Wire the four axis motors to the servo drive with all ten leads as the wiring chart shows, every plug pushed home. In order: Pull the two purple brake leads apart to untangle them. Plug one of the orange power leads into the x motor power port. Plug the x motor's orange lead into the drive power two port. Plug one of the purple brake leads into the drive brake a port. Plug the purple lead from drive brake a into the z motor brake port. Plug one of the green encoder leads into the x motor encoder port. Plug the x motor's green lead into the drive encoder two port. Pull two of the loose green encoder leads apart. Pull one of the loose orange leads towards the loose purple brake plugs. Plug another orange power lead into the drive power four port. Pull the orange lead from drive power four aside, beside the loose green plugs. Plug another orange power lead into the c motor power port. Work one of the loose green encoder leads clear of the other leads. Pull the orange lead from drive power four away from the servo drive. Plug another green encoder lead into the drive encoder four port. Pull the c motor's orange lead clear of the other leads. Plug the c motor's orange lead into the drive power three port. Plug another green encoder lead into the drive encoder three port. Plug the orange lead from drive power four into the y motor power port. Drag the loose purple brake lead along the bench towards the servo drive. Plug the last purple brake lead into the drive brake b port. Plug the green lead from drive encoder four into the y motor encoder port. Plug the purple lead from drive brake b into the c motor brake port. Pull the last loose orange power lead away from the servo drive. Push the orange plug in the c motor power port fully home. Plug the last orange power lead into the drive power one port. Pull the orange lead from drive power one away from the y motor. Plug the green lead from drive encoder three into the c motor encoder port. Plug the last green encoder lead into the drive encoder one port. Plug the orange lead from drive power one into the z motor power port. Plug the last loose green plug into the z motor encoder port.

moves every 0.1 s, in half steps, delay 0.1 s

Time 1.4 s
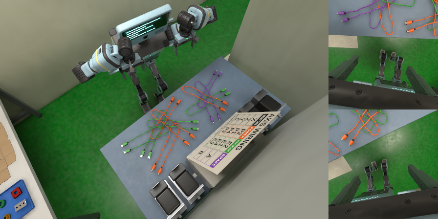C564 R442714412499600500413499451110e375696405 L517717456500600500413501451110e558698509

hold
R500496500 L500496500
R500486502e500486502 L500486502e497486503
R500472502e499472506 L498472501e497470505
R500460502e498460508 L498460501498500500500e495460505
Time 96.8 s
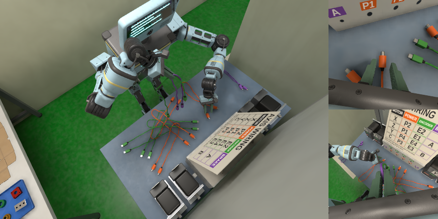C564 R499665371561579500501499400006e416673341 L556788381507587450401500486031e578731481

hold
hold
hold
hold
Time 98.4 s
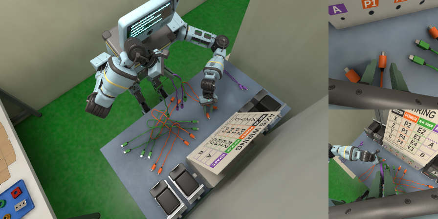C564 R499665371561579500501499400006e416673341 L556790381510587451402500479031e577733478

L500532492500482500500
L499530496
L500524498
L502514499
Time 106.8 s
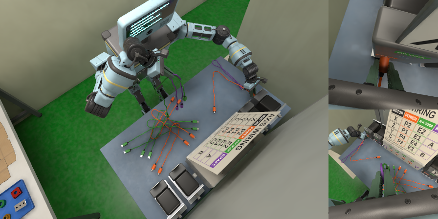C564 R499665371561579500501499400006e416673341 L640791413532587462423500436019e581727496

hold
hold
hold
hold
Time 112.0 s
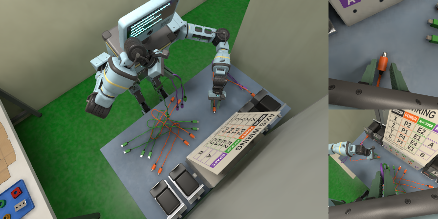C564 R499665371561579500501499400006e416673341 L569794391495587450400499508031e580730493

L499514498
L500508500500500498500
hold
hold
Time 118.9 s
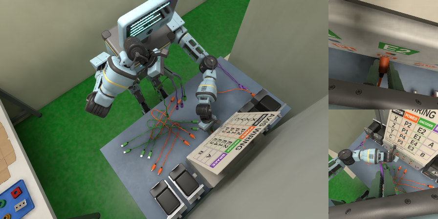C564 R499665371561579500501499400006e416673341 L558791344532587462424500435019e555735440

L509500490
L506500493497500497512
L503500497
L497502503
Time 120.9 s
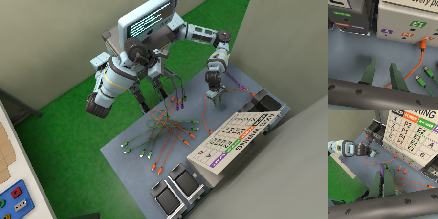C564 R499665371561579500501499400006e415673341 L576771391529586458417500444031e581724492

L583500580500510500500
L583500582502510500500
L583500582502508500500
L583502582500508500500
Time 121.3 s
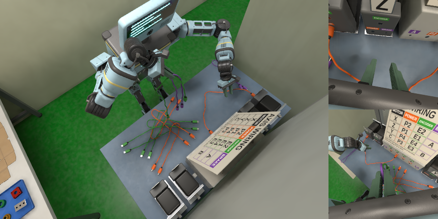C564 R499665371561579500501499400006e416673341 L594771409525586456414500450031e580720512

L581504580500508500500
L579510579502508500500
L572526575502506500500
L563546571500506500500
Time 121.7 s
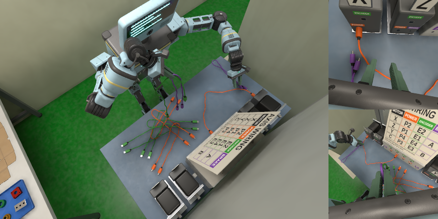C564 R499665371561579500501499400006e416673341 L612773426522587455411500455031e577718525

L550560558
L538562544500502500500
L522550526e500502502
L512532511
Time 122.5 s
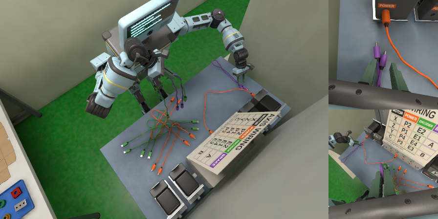C564 R499665371561579500501499400006e416673341 L623788438521587455410499457031e576720529

hold
hold
hold
hold
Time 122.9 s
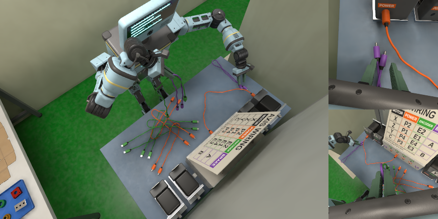C564 R499665371561579500501499400006e416674341 L623788438521587455410499457031e576720528

hold
L500504502506500501480
L499508506511502505500
L496514507518502509500
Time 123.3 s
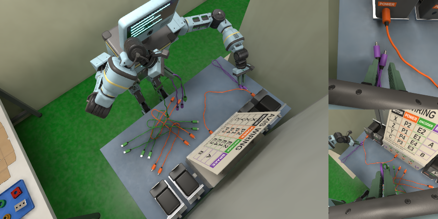C564 R499665371561579500501499400006e416674341 L623789439520588457410500457017e576720528

L496518509524502512500
L495520511526502513500
L495522511524504510500
L496526507519502507500
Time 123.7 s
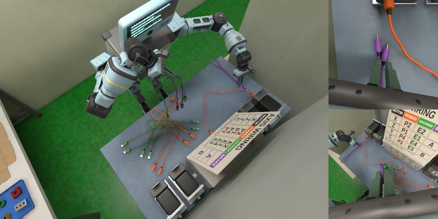C564 R499665371561579500501499400006e416674341 L622793441511596475408500460011e578722520

L499528506511500505500
L499524504
L500518502
hold
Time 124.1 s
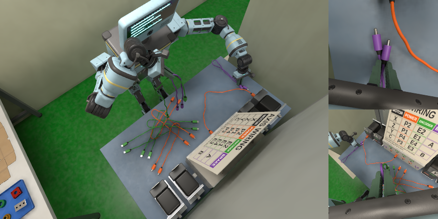C564 R499665371561579500501499400006e416673341 L621798442509597479408500460011e579724517

L500506500500500500489
L498506500
L496506499
hold
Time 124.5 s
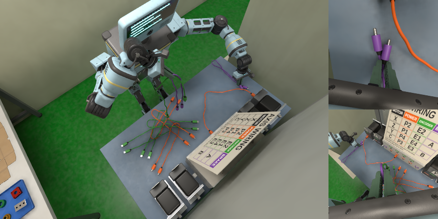C564 R499665371561579500501499400006e416674341 L621798442509597479408500460009e579724517

L496506499
hold
hold
L496498501
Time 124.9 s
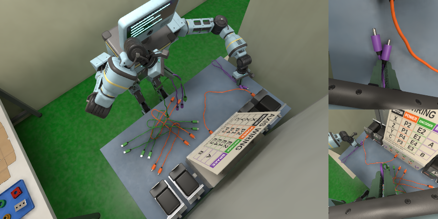C564 R499665371561579500501499400006e416674341 L621798442509597479408500460009e579724517

L496488501500502500500
L494474501500506500500
L490466498498514500500
L484474490496530499500
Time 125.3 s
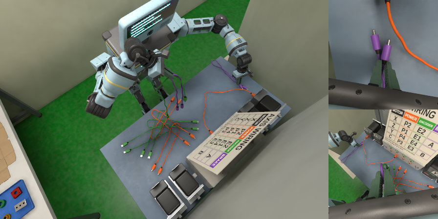C564 R499665371561579500501499400006e416674341 L620794442508597479407500463009e579723518

L477488486496542499500
L477506484498538500500
L481520487498530500500
L486528490498518500500
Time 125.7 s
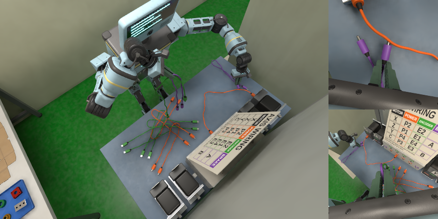C564 R499665371561579500501499400006e416673341 L615793439503597475401500489009e578722519

L493528496498506500511
L496520499
L498510500
hold
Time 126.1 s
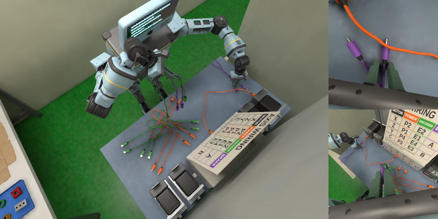C564 R499665371561579500501499400006e416674341 L614798438501597474400500494020e578724518

hold
hold
L500494500500500500511
L500482498498500501500
L501470494492500500500
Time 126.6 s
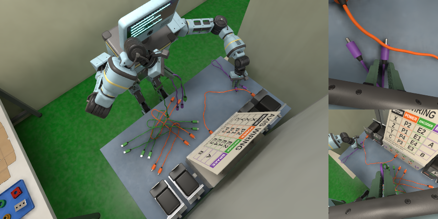C564 R499665371561579500501499400006e416674341 L614797438501597474400500494031e578724518

L501464488478500499500e493484529
L500462484467500498500e491482537
L501470486469500499500
L501482488476500498500
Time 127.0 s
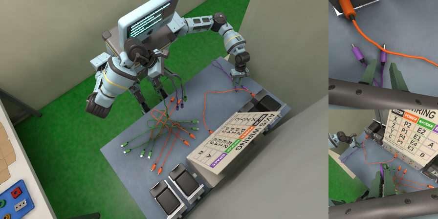C564 R499665371561579500501499400006e416674341 L614790435502591458400500494031e577721525

L502490492
L499498498496500501500
L500500500
hold
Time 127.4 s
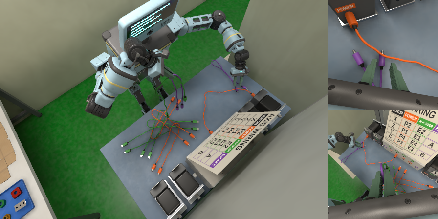C564 R499665371561579500501499400006e416673341 L614788434503587450400500494031e576721526

L500500500500500500496
L499506496500494500500
L500514492500490500500
L500526490500484500500
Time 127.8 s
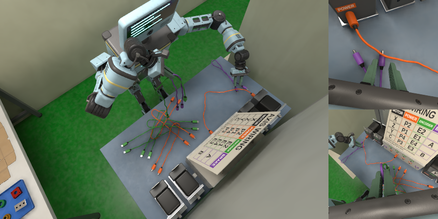C564 R499665371561579500501499400006e416673341 L614788433503587450400500492027e576721526

L503532488500482500500
L502532490500486500500
L503528495
L500522498
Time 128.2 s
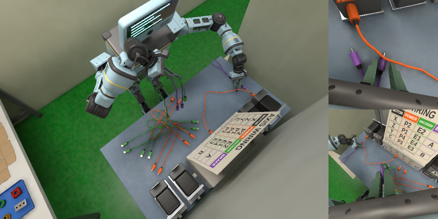C564 R499665371561579500501499400006e416673341 L614795431509587451402499481027e577724523

L499514498
hold
L500502500
L502500500500500500473
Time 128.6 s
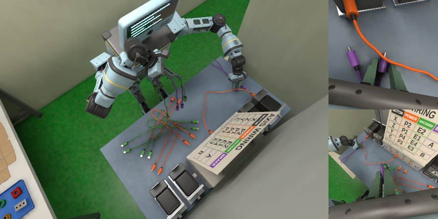C564 R499665371561579500501499400006e416673341 L614798431509587451402499481027e577725523

hold
L500500500
hold
hold
hold
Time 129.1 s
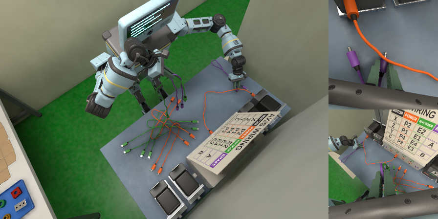C564 R499665371561579500501499400006e416673341 L615798431509587451402499481016e577725523

L498500508
L496498516
L496490524
L493478527
L489460518500498500500
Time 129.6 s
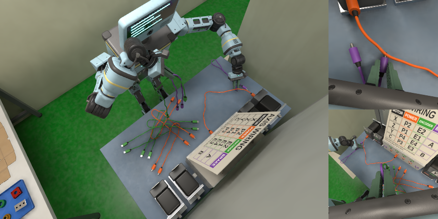C564 R499665371561579500501500400006e416673341 L614797433509587451402499481016e576724526

L482444498500494500500
L470438470500490500500
L460438447500488500500
L452452428500484500500
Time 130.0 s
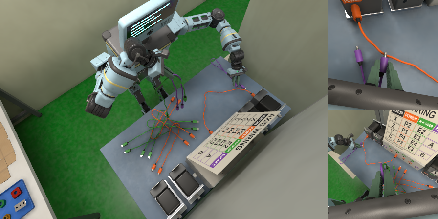C564 R499665371561579500501499400006e416673341 L609785432512587452403500475016e576720528

L446470419502478500500e521504441
L441486413500476500500
L438496410500474500500
L436502410500474500500
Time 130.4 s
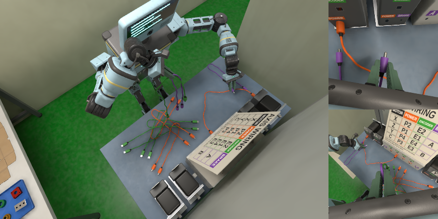C564 R499665371561579500501499400006e416674341 L597779414520587455408500460016e580723513

L436502410500474500500
L438506410500474500500
L443512412500478500500e492522391
L454524412500482500500e484520397
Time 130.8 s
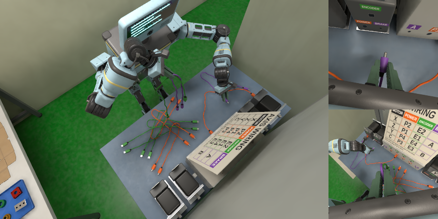C564 R499665371561579500501499400006e416673341 L583780394528587460418500443016e580728490

L467534418498486500500e478524406
L484542432500492500500
L501538447500496500500
L511526466
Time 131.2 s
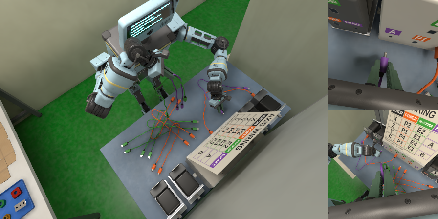C564 R499666370561579500501499400006e416673341 L577786379532587462423501436016e576732475

L513516482
hold
hold
L500500500
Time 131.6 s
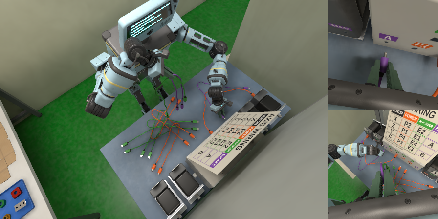C564 R499665371561579500501499400006e416673341 L579790374532587462423500436016e574734470

hold
hold
hold
hold
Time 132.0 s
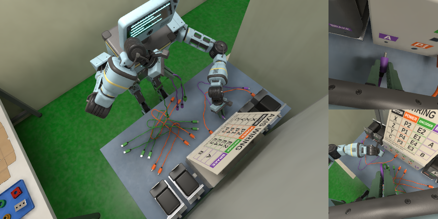C564 R499665371561579500501499400006e416673341 L579790374532587462423500436016e574734470

L502498499
L507498496
L510498492498500500500
L508498492
L508498494
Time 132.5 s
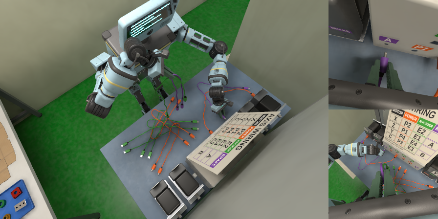C564 R499665371561579500501499400006e416673341 L580790373532587462423500436016e574734470

L510498494
L510498494498500500500
L508498492
L508500492
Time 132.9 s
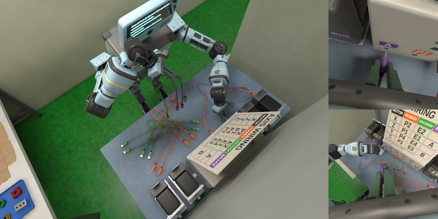C564 R499665371561579500501499400006e416673341 L582790371532586461423500436016e574734469

L508500492
L506500491
L506500491
L506500491499500498500
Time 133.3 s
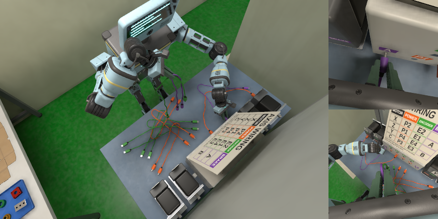C564 R499665371561579500501499400006e416673341 L584790369532586461423500436016e573734467

L509500490
L511498488
L511498488
L512500486497500497500
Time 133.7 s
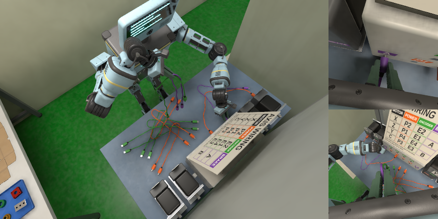C564 R499665371561579500501499400006e416673341 L585790368533586461423500436016e573734466

L514500485
hold
hold
hold
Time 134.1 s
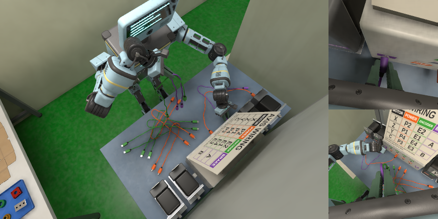C564 R499665371561579500501499400006e416673341 L586790367533586461423500436016e572734465

L506500493
L505500495498500500515
L503500497
L498502501
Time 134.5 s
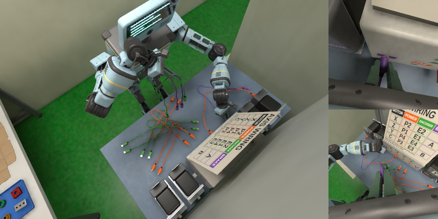C564 R499665371561579500501499400006e416673341 L587790367533586460423500436030e572734465

L495500505499500498500
hold
L497490505e505490505
L491478512e510484511
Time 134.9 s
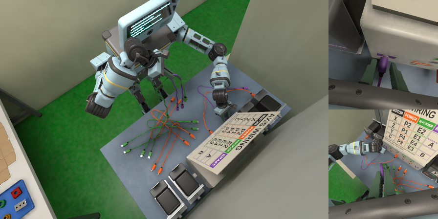C564 R499665371561579500501499400006e416673341 L586790367534585460423500436031e573735466

L486460525e517480525
L483448543500498500500
L487442563500496500500
L494446581501492502500
